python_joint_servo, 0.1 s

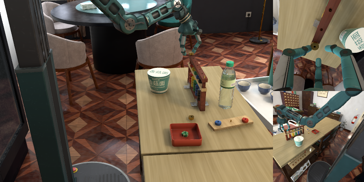R joints -23 34 73 -21 -73 -148, 592 178 977, 1 1 -100, -99 16 0, 43, tips 0 -31 152, 26 15 153, -25 15 153. Torso joints 793. Base. Camera 221 -1225 1492, 7 89 -46, 100 -9 -4
arm.servo_j([-0.401, 0.591, 1.278, -0.363, -1.266, -2.579])
arm.gripper.move(0.043)
arm.move_thumb(0.000, -0.031, 0.152)
arm.move_index(0.026, 0.015, 0.153)
arm.move_middle(-0.025, 0.015, 0.153)
torso.move(0.793)
base.move(0.000, 0.000, 0.000)

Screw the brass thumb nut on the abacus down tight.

arm.servo_j([-0.368, 0.556, 1.346, -0.346, -1.290, -2.621])
arm.move_thumb(0.000, -0.029, 0.153)
arm.move_index(0.025, 0.014, 0.153)
